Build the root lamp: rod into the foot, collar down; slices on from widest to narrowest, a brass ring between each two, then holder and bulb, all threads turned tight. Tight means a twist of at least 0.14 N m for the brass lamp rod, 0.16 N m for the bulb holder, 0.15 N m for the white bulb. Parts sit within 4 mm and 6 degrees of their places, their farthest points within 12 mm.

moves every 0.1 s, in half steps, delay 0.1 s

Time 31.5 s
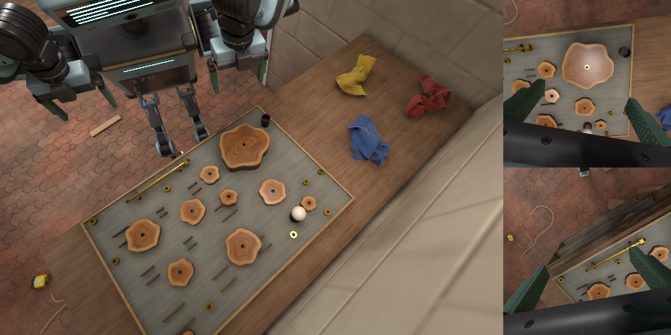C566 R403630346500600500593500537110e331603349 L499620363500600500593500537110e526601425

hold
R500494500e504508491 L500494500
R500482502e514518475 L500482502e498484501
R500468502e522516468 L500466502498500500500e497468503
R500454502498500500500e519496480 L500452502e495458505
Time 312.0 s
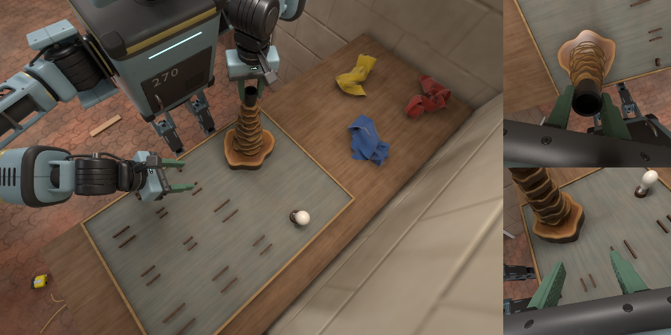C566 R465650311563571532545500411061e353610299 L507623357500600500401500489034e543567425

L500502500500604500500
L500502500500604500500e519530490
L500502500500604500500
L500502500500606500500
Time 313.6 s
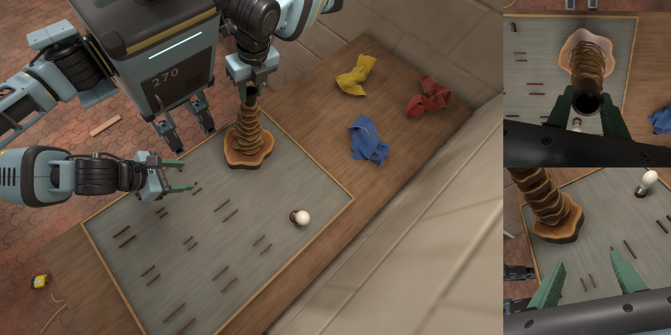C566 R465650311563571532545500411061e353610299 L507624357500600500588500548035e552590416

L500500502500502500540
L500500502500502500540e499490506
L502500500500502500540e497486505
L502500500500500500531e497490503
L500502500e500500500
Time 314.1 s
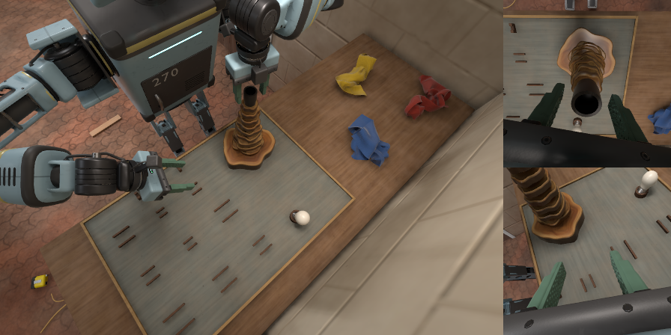C566 R465650311563571532545500411061e354610299 L507624357501600500588500547068e552588417

Le498494501
hold
hold
L500498500e497490503
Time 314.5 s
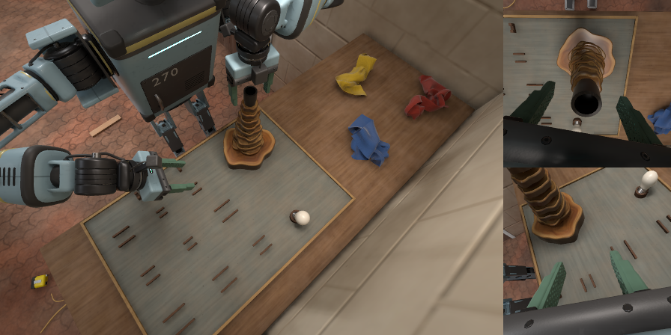C566 R465650311563571532545500411061e353610299 L507624357500600500588500547085e552587417

L500474498500498500500e491480502
L502450499500488500500e487472501
L510446494500456500500e482464508
L521450489500424500500e481460510
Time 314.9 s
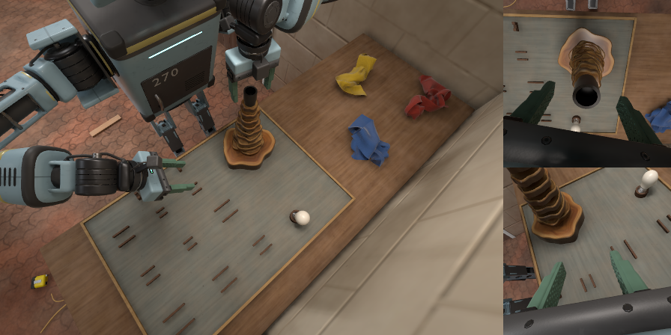C566 R465650311563571532545500411061e354610299 L507618357500600500586500551085e550583418

L535460481500408500500e485468511
L545466476500402500500e484472507
L548478472500400500500e485476503
L552494471500400500500e488486497
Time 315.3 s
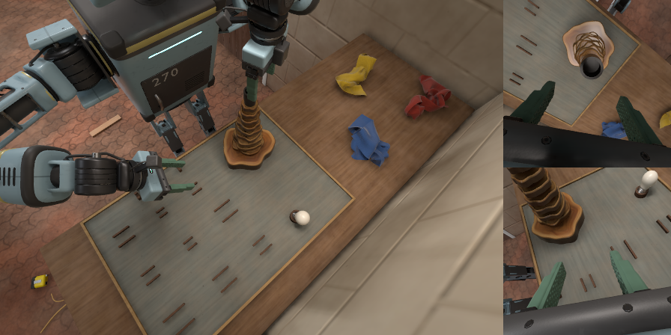C566 R465650311563571532545500411061e353610299 L514609353500600500537500593085e546575420

L552506471500400500500e492490500
L550522473500400500500
L547526474499400498500
L545536474500400498500
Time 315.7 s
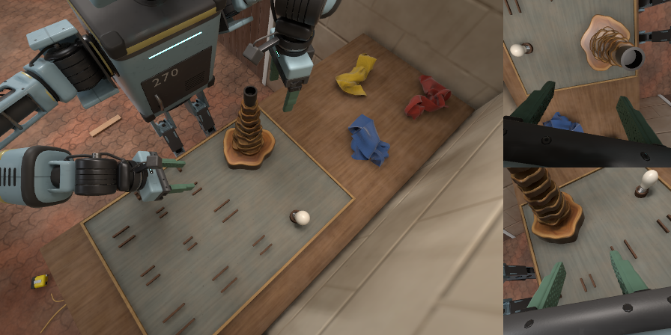C566 R465650311563571532545500411061e353610299 L525610347500600500462500592085e544574419

L543540475500400500500
L540542477500400500500e498506489
L540542479500400498500e496504491
L538542478499400498500e496504491
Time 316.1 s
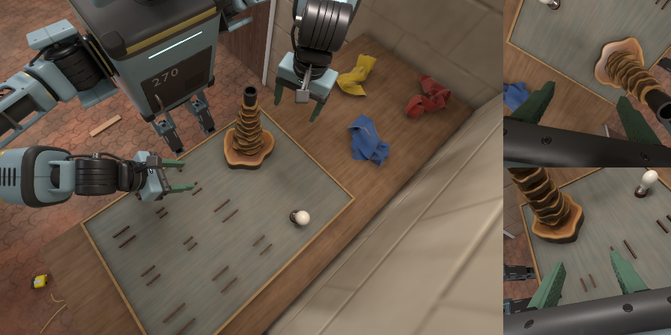C566 R465650311563571532545500411061e353610299 L535618342500600501408500540085e544575417

L538544478498400500500e501514486
L540544479500400500500e500518482
L540544479500398500500e501520480
L538542478500398498500e496518481
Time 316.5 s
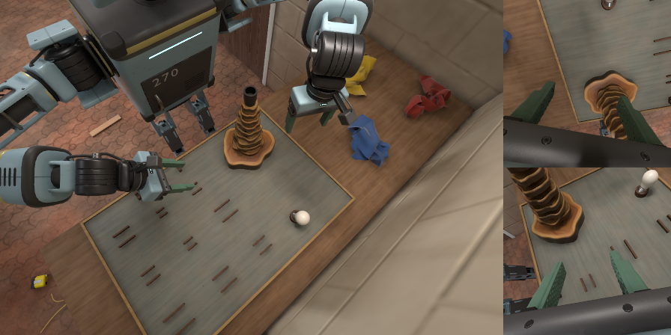C566 R465650311563571532545500411061e354610299 L544628337500600500406500465085e544578413

L538544480500400498500e495518478
L538546478500400500500e493520476
L536542478498400500500
L538544478500400500500
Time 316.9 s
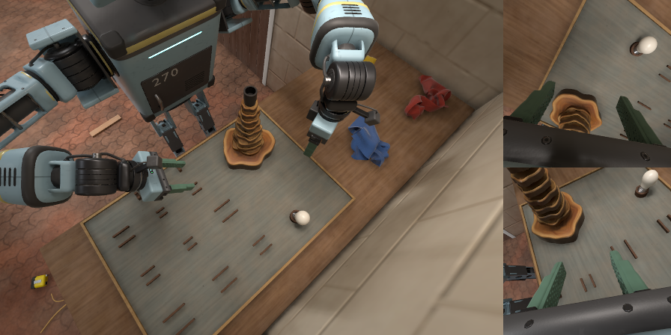C566 R465650311563571532545500411061e354610299 L553637332500600500458501409085e543582408

L538544478500400498500
L538544478500402498500
L536540480500408500500e498550473
L531536483498418500500
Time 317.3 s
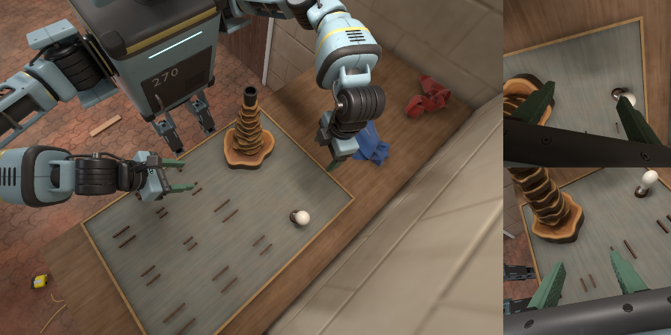C566 R465650311563571532545500411061e354610299 L561647327501600501533500405085e541589401

L530534486500440498500
L524528487500462498500
L512518491500482500500
hold
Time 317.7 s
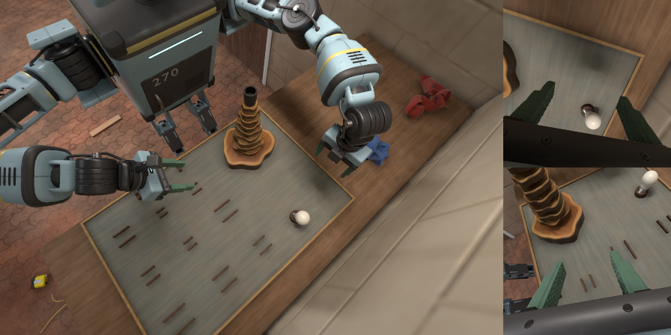C566 R465650311563571532545500411061e354610299 L567655324501600501572500431085e539599395

hold
hold
B502498495
B508493481
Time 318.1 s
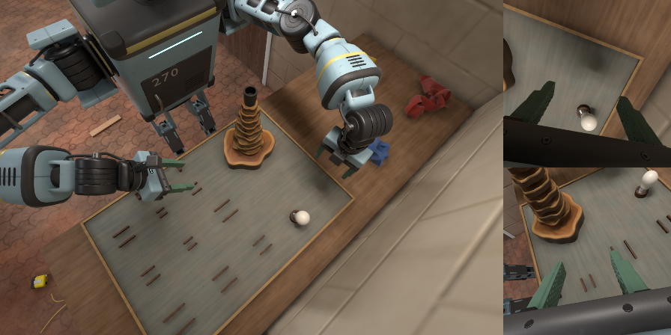C566 R465650311563571532545500411061e353610299 L568655323501600501574500432085e538600394

B514488463
B518484453
B518483454
B514487465
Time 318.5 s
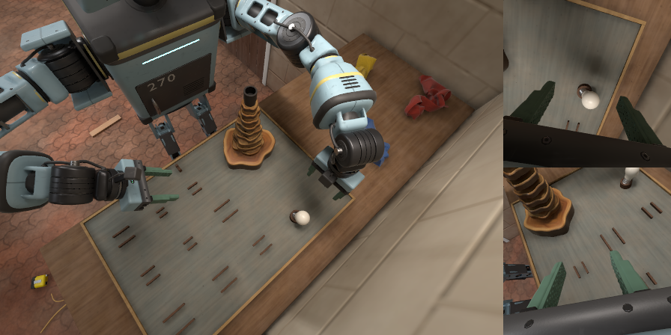C566 R454650302566571525536500407061e342610300 L558655304501600500567500425085e535600377

B506495483
hold
hold
hold
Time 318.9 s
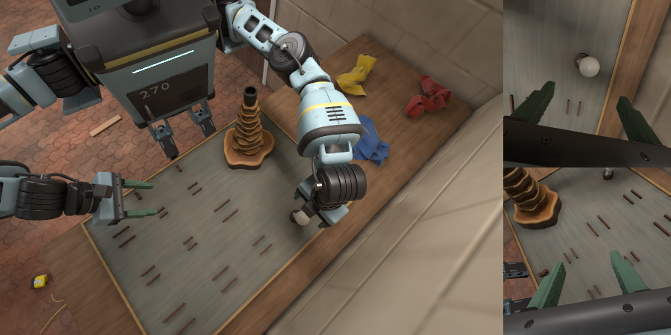C566 R446650295567571521530500405061e334610301 L549655290501600501562500421085e532600365

hold
hold
hold
hold
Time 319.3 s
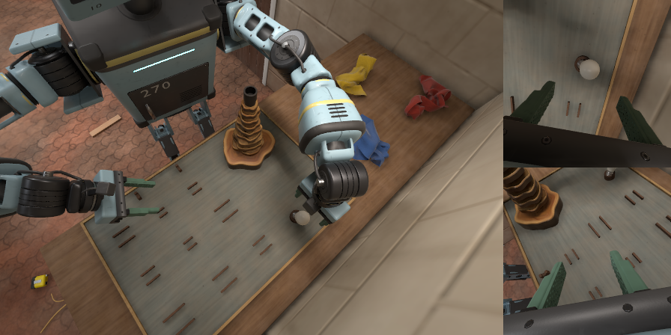C566 R446650295567571521530500405061e334610302 L549655291501600501562500421085e532600366

hold
hold
L500526498500500500471
L504556499
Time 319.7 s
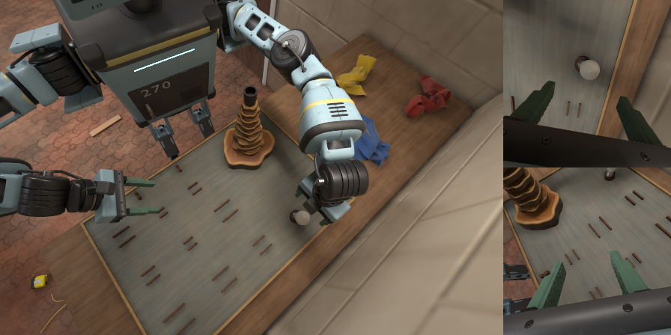C566 R446650296567571521530500405061e334610302 L550655291501600500562500421085e532600366

L506580499
L506590499
L504592501e513552499
L502584500
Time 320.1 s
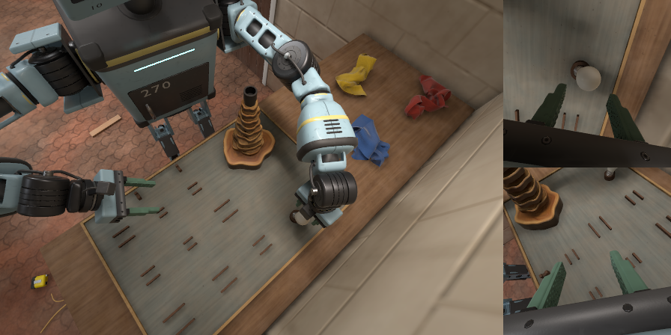C566 R446650296567571521530500405061e334610302 L551671291501600500562500421056e534607365

L500564500
L498542500
L495524503
L492508508
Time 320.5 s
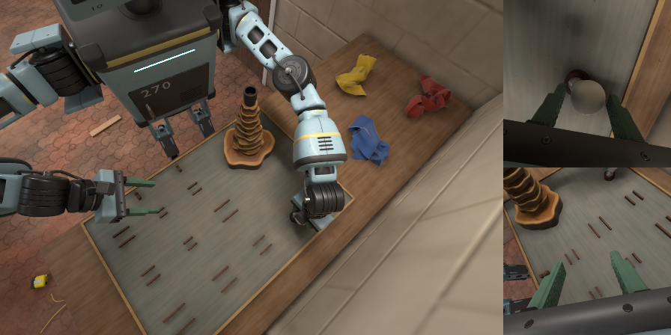C566 R446650296567571521530500405061e334610302 L551686291501600500562500421056e535616365

L491498510
L493498511
L494502509
L494502507
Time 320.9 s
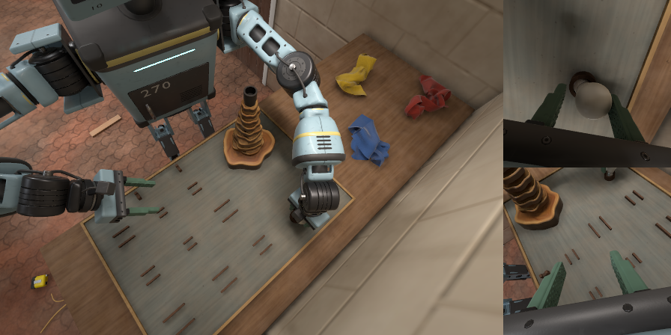C566 R446650296567571521530500405061e334610302 L549687293501600500562499421056e537614367

L497500503
hold
hold
L498500501500500500492
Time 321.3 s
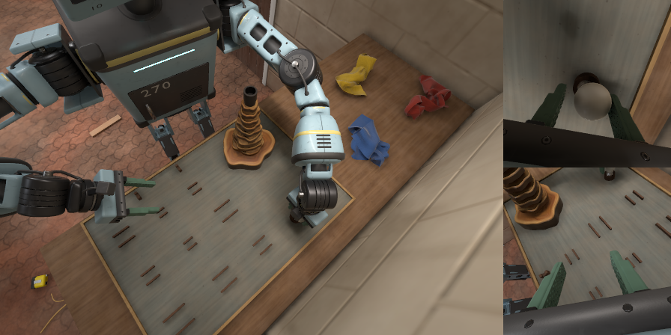C566 R446650296567571521530500405061e334610301 L548687294501600500562500421056e538613367

L497500503
L499500504
L499500504
hold
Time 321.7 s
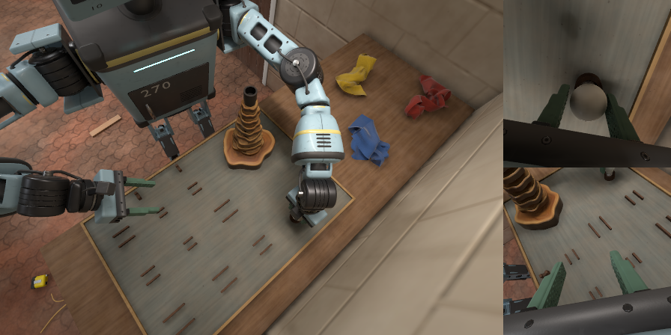C566 R446650296567571521530500405061e334610301 L548687294501600500562500421048e539612368

hold
hold
hold
L500500498
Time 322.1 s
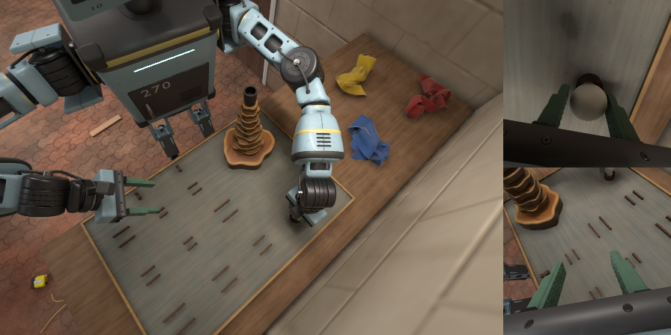C566 R446650296567571521530500405061e334610301 L548687295501600500562500421048e539612368

hold
L500500498
hold
hold
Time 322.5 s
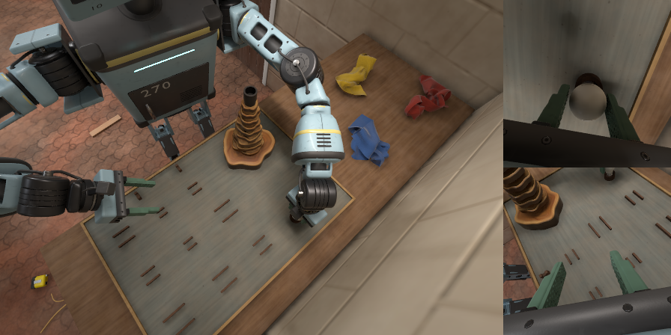C566 R446650296567571521530500405061e334610301 L548687294501600500562500421048e539612368

L500500500500500500494
hold
L500500500500500500494
L500500500500500500494
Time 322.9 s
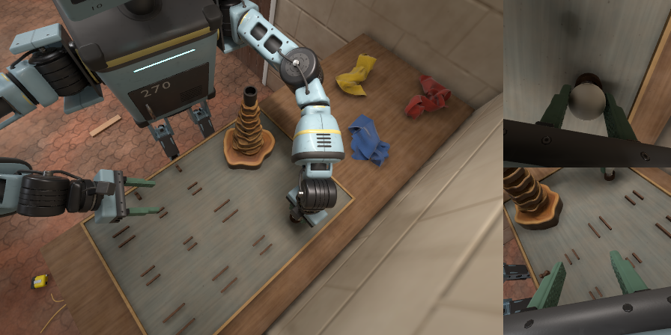C566 R446650296567571521530500405061e334610301 L548687294501600500562500421044e539612368

hold
L500500500500500500494
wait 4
L500496500
L500476500
L498450501
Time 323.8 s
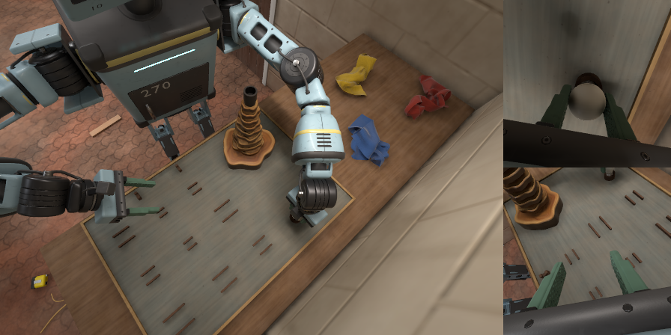C566 R446650296567571521530500405061e334610301 L548686294501600500562500421043e539612368

L491430514500502500500
L482420526500504500500
L471416538500506500500
L464418549500506500500
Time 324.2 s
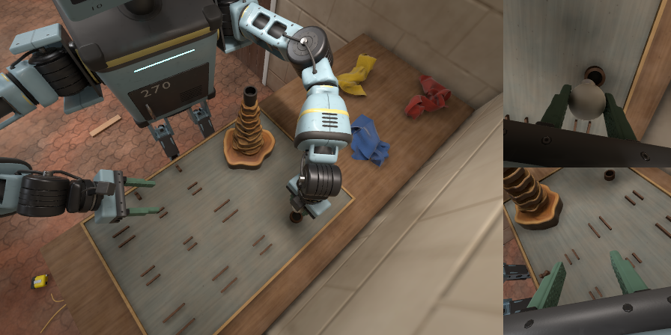C566 R446650296567571521530500405061e334610301 L545670298501600500560499420043e542602372

L463420553500506500500
L461420553501508502500
L461420553501508502500e506438545
L461420553502506500500
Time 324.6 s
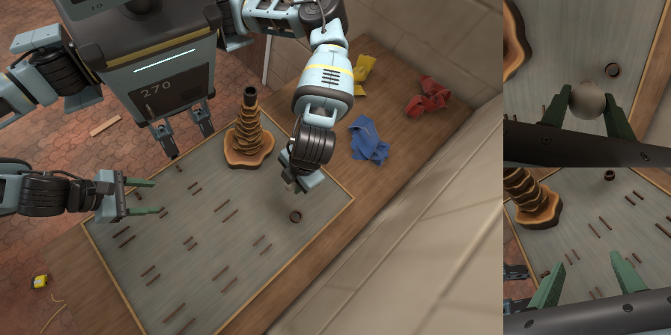C566 R446650296567571521530500405061e334610302 L537653310501600500556499417043e547587384

L461422553502506500500
L458428556502506500500
L458426558500506500500
L455428559500506500500
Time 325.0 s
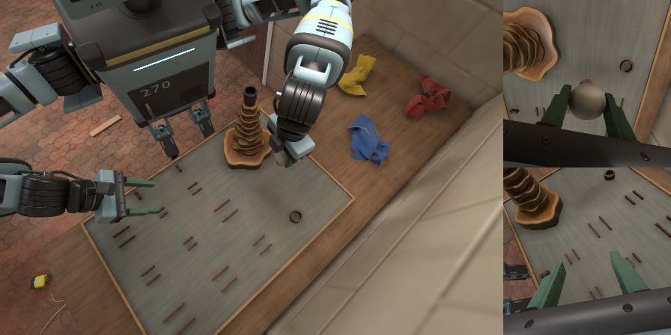C566 R446650296567571521530500405061e334610302 L528636322501600500552499415043e547575394

L453434561502506500500
L452436563501506502500
L452438565502506500500
L452440567502506500500
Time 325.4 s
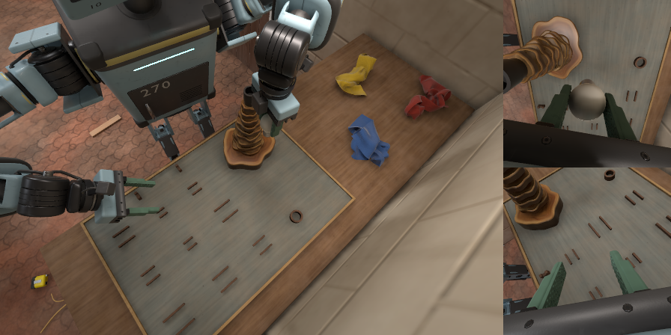C566 R446650296567571521530500405061e334610302 L517621336500600500548500412043e547567405

L452446563502506500500e500484537
L458452556500506502500e503492530
L467462544e499492522
L476470531
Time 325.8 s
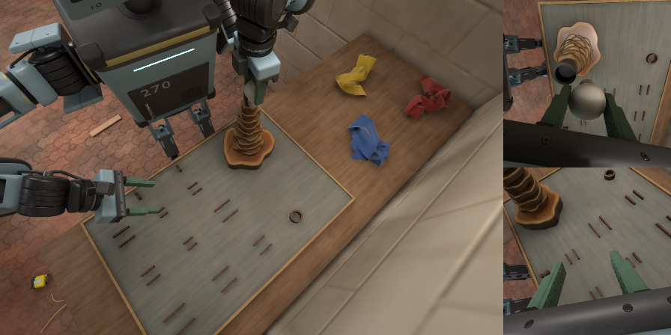C566 R446650296567571521530500405061e334610302 L507609349500600499544499410043e546563414

L488486516
hold
L500500500
hold
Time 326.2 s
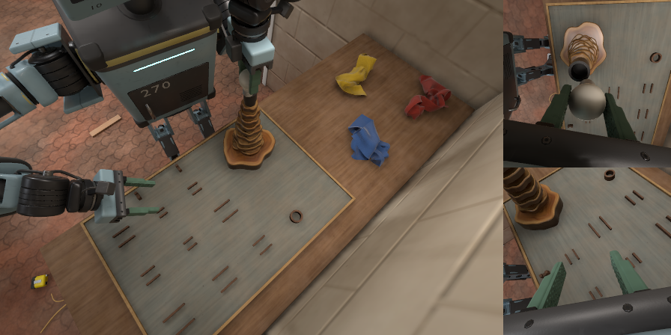C566 R446650296567571521530500405061e334610302 L505607352500600500544500410043e546561416

L501500502
L504504519
L508508535e521514523
L508514528e524522512
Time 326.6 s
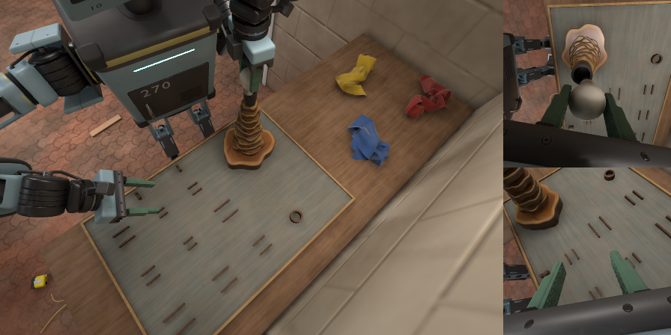C566 R446650296567571521530500405061e334610302 L506607355500600500544500410043e547562418

L506520512e517520498
L502522500
L499516498
L498516500
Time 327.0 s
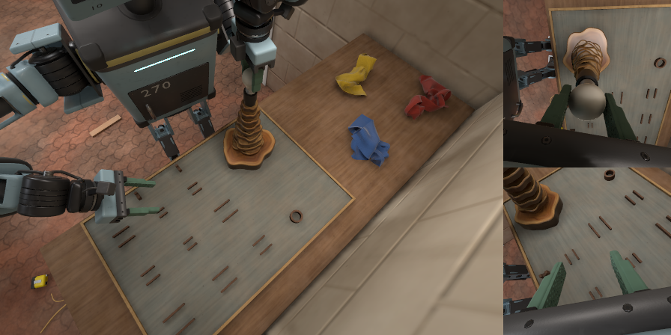C566 R446650296567571521530500405061e334610302 L507611357500600500544500410043e551566419

L500514502
L500510500
hold
hold
hold
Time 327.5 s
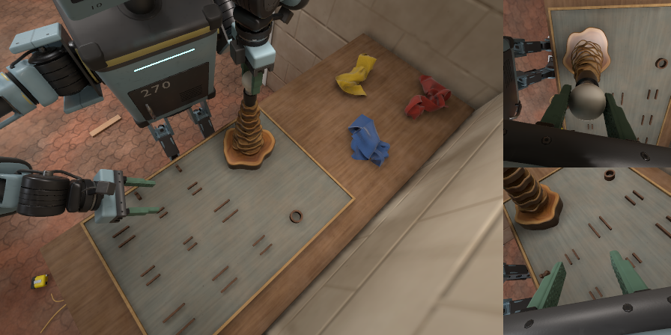C566 R446650296567571521530500405061e334610302 L506613357500600500544500410043e551566419

L500506500500526500500
L500506500500554500500
L500506500500580500500
L500506500500602500500
